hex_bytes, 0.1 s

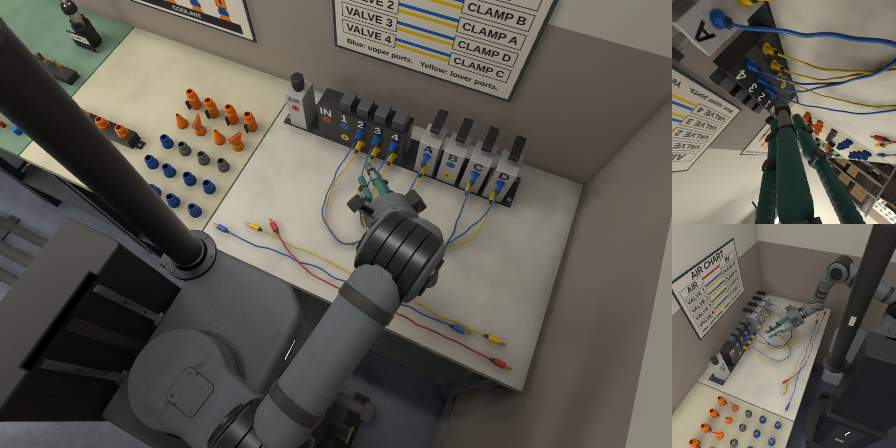R 35 848 503, -22 43 88, 11 91 -41, 27. Base. Camera 979, -4 91 41, 100 5 0

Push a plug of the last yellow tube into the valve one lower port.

72A8257FD804727794CA9800800800
